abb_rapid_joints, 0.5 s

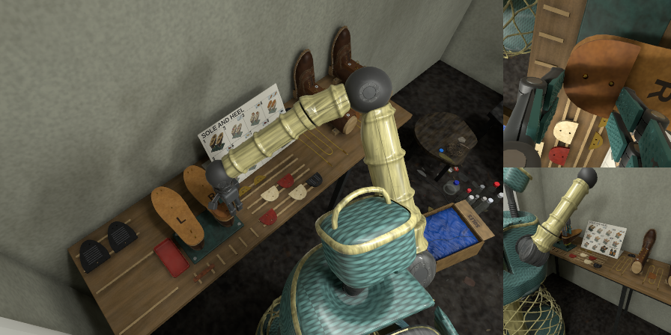R joints 137 1 62 114 -50 -60 -23, 499 186 190, 3 -8 -100, 94 34 1, 56. Torso joints 613. Base. Camera -57 279 1299, 51 -17 -84, -35 -94 -3
MoveAbsJ [137.4,1.5,62.2,113.5,-50.1,-59.7,-22.7], vmax, fine, tool0;
g_MoveTo 56.2;
Set_torso [612.8];
Set_base [0.0,0.0,0.0];

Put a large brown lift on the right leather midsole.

MoveAbsJ [136.2,0.8,61.4,114.0,-51.7,-58.3,-21.5], vmax, fine, tool0;
g_MoveTo 47.5;
Set_base [0.1,0.0,0.0];
